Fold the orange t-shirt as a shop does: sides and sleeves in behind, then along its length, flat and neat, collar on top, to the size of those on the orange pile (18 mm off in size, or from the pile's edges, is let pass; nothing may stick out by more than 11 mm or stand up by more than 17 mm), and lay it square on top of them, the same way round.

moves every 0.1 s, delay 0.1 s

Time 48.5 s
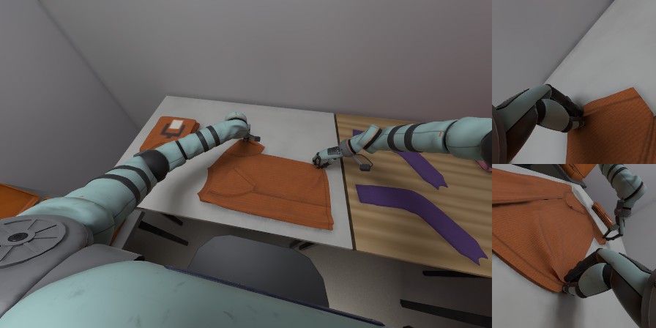C558 R572646332500600500403500524001t512530606i518542606m504545606e602550279 L497646369500600501481501402000t513468605i518455606m504459606e433595301 E512552

Rt500503498i499498499 Lt500494499i500506498
Rt502516495i498495498m500496498 Lt500489497i499506498m500503498
Rt503527489i498488494m500493495 Lt502478491i498513495m500507496
Rt504532484i498483491m501491494 Lt504468484i498520490m501510493
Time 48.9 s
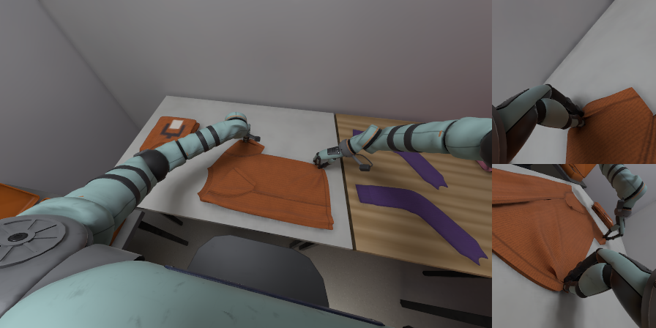C558 R572647332500600500403500524000t512535604i517540604m504541605e602550279 L497646369500600501481500402000t512466606i518456606m504462606e433595301 E512552

Rt505527486 Lt505467483i499522489m501509494
Rm502493496
hold
hold
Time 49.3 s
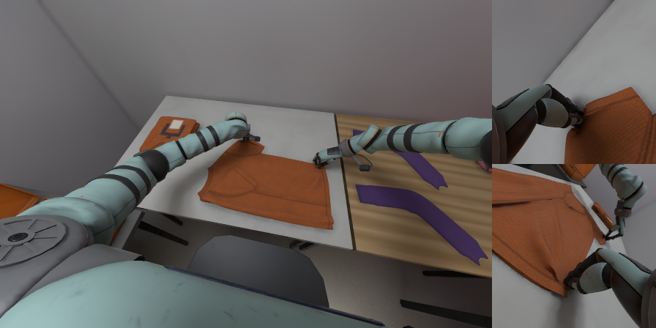C558 R572647332500600500403500524000t511542602i517538604m503541604e602551279 L497646369500600500480500402000t512462605i518456606m504465603e433595301 E512552

hold
hold
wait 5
R500498498 L499498497
R499497497501500500500 L499495495501500500500
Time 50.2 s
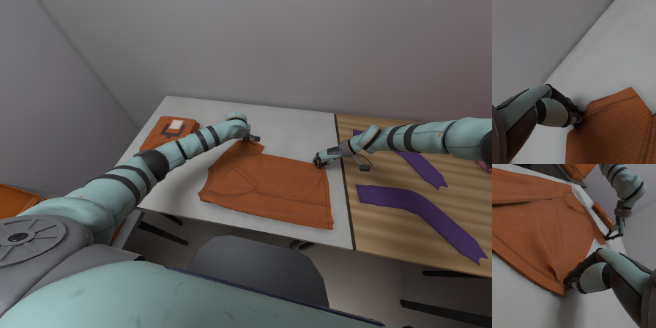C558 R572647332500600500403500524000t511542602i518538604m504541604e602551279 L497646369500600501481501402000t512460604i519456606m504464604e433595301 E512552

R499495496502500500500 L499491494502500500500
R499492495503500499500 L498487492503500499500
R498490494503500499500 L497483489504500499500
R497489492503500499500 L496481487504500499500e488499498
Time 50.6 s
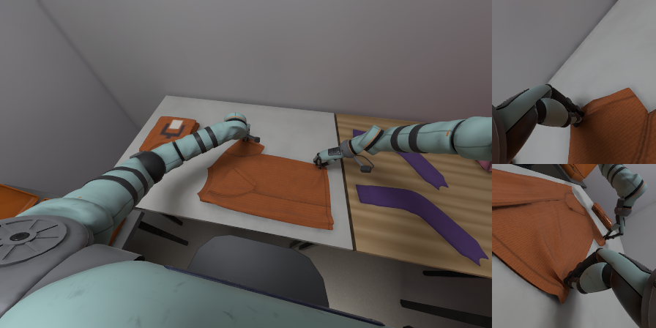C558 R572645330501600503403500524000t511542602i518538604m504541604e603548277 L496643367501600503480503402000t512460604i519456606m504464604e430596299 E512552

R498489492504500499500 L497482486504500499500e488499498
R498490492504500500500 L497483486504500499500
R498490492504500500500 L497483485504500499500
R498491491504500499500 L496483484504500499500
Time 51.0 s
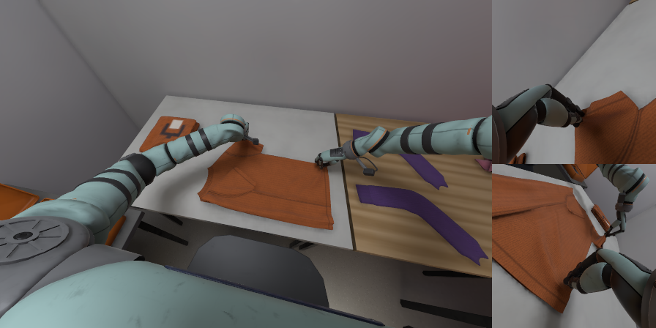C558 R571641328502600509403499524000t511542602i518538604m504541604e607543274 L495636361502599510480510402000t512460604i519456606m504464604e424596298 E512552

R497491490504499499500t505522487 L496484483505500499500
R497491490503499499500 L495485483505500499500
R497492491503500499500t503516492i499489495m499494497 L495485483505500499500
R497494491504500500500t502508496i500495498m499497499 L495486482505499500500
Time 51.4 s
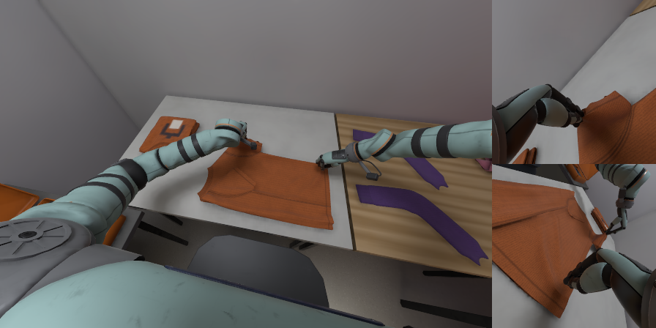C558 R570637324503599515403500523000t511542602i518538604m504541604e610539270 L494629355504598517481518403000t512460604i519456606m504464604e419598294 E512552

R498494492504500500500t501499500i502501501m499501501 L495487481505499500500
R498495492504500499500t501496500i502503501 L496488481505500499500e491502493
R498495492504500499500i501503501 L496489480505500499500e490502493
R497495492504500500500t500498500 L495490481506500499500
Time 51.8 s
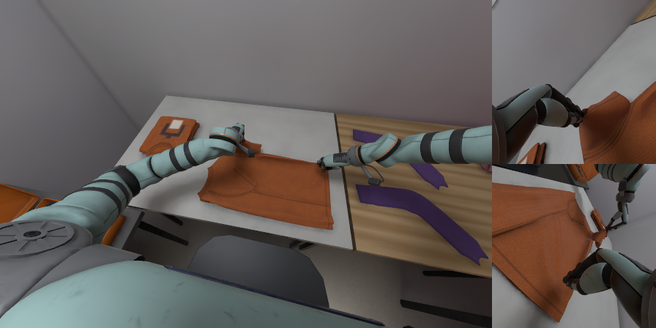C558 R569635321504598521403499524000t511540603i519540605m502541605e613537267 L492623347505597525482526405000t512460604i519456606m504464604e415600291 E512552

R498497493503500500500t500500499i501501500 L495493484505500499500
R499498495 L497495488503500499500
R499499498501500499500t499500500 L499497494
Rt499500500 L499498498
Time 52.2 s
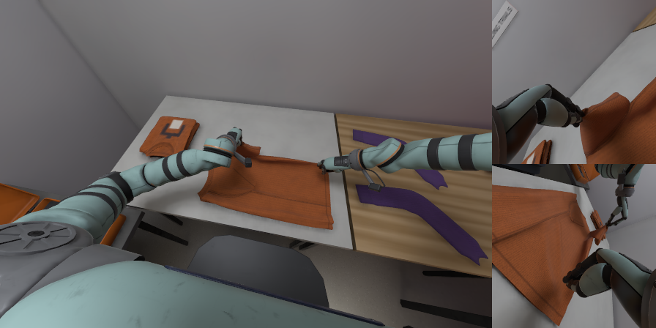C558 R569634319505597525403498524000t511539602i519539604m503541605e616537265 L490620341506595532482533407000t512460604i519456606m504464604e412602287 E512552

hold
Ri501503501
hold
hold
R500498498i501502501m499501501
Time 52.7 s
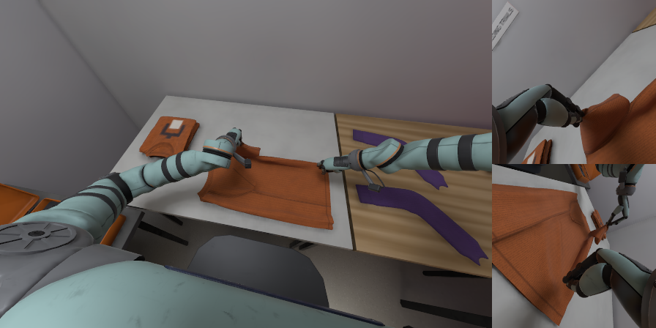C558 R569635319505597526403499524000t511539602i520539605m503541605e616537264 L490620340506595532482533407000t512460604i519456606m504464604e411602287 E512552

R499498498
hold
hold
hold
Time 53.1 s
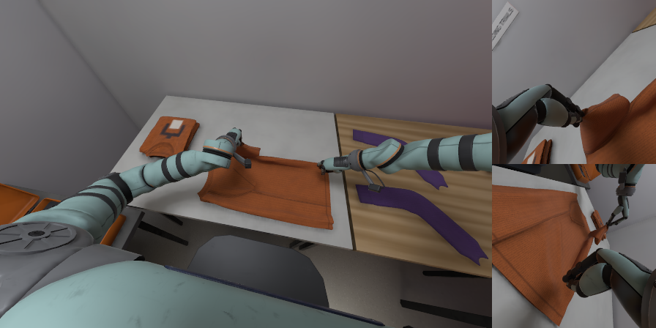C558 R569634319505597526403499524000t511539602i521541605m502542606e616537264 L490620340506595532482533407000t512460604i519456606m504464604e411602287 E512552

Rt498499500
R500499500t498497501i500503501m500503501
R500499501499500501500t498485502i502512503m500513502
R500498503497499501500t498472502i502525503m499525502
R500498505497499500500t500471501i500525502m500525500
R499499506496499500500t501480500i498519499m501517499
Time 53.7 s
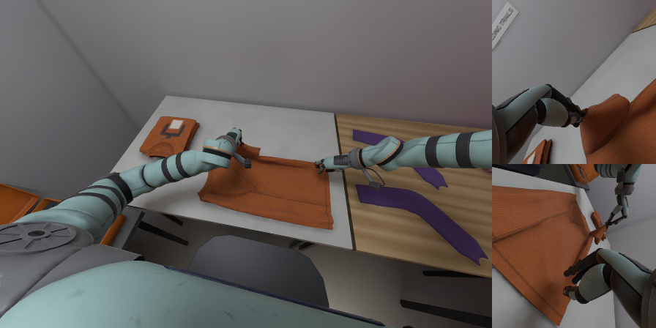C558 R569635320504597523403499523024t509521604i522557608m501559608e615537265 L490620340506595532482533407000t512460604i519456606m504464604e411602287 E512552

R499500507496499501500t502490499i498511498m502508498
R500500507496499501500t502497500i498509498
R501500507495499500500
R501501508495499500500i499502498
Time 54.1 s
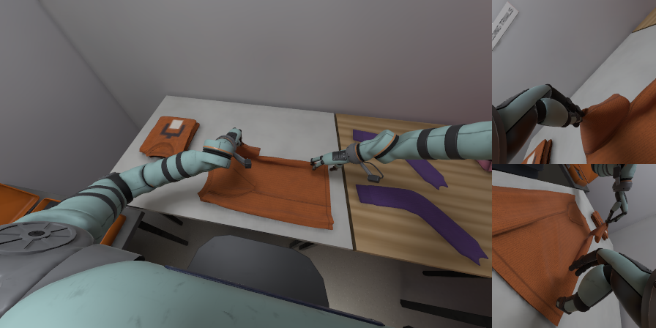C558 R569635323503599517402499521051t511507604i520571607m503571606e612537269 L490620340506595532482533407000t512460604i519456606m504464604e411602287 E512552

R500502508496499501500i499499499
R500502508496499501500
R501502508496499500500t501500500i499499499
R501504508495500500500
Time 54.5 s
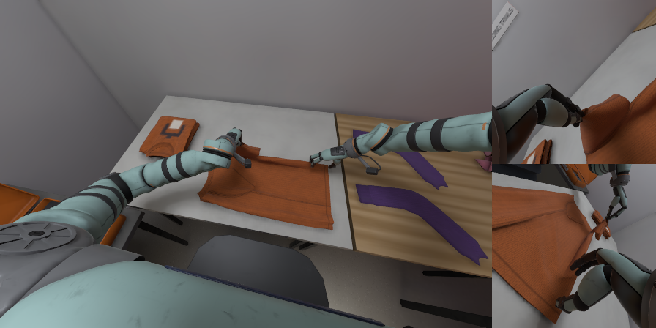C558 R569637327501600509402500519051t511507604i518571606m503571606e608539273 L490620340506595532482533407000t512460604i519456606m504464604e411602287 E512552

R501507509495500501500
R501509509496500501500t501501501
R501510506496500501500
R500510503
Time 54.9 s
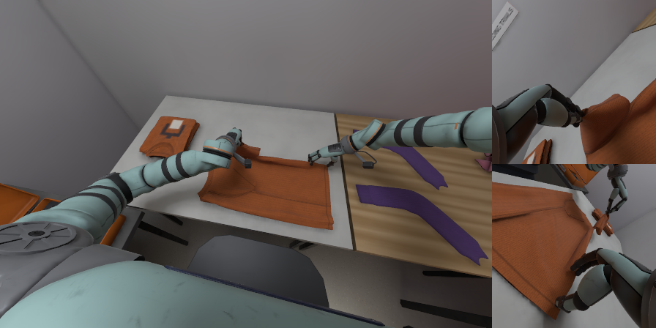C558 R570641331500600502402500519050t512508604i518570605m503571606e603544278 L490620340506595532482533407000t512460604i519456606m504464604e411602287 E512552

R500509501499500500500
R500507499
R499506499
R499505499
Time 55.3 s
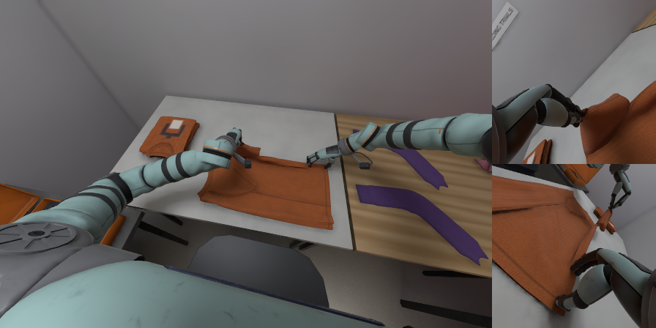C558 R570645331500600500402500519049t513508605i518570605m503571606e601549279 L490620340506595532482533407000t512460604i519456606m504464604e411602287 E512552

R500504499
hold
Rm501499499
hold
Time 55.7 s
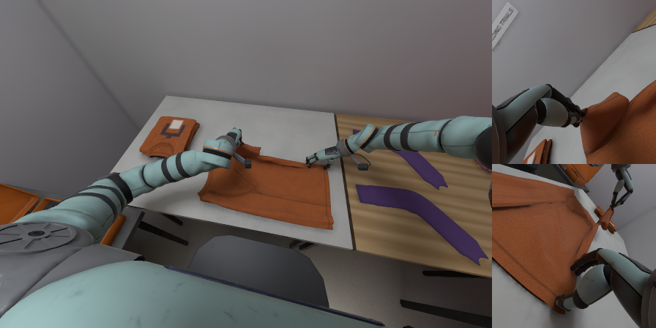C558 R570647332500600500402500519049t513508605i518571605m504570605e601551280 L490620340506595532482533407000t512460604i519456606m504464604e412602287 E512552

Rt500500499
hold
R500500498
hold
R500500499t500502500i500498500m500499500
Rt500506500i500495500m500495500
hold
Ri500495500
